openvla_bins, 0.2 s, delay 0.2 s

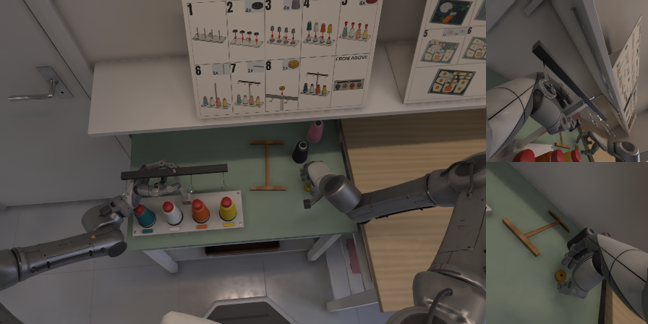R 214 74 1193, 0 41 91, -25 -88 40, 36, tips 14 25 134, 26 76 135, 7 77 136, -11 43 71. L -187 44 1021, 100 -7 3, 8 91 -41, 29, tips 15 -28 134, 26 -73 135, 7 -73 135, -10 -43 71. Base. Camera 1884, 0 -41 -91

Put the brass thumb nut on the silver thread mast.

128 129 131 129 128 128 16 129 133 128 128 124 128 128 124 128 128 128 128 128 128 128 128 128 128 69 128 128 128 128 128 128 128 128 128 128 128 128 128 128 128
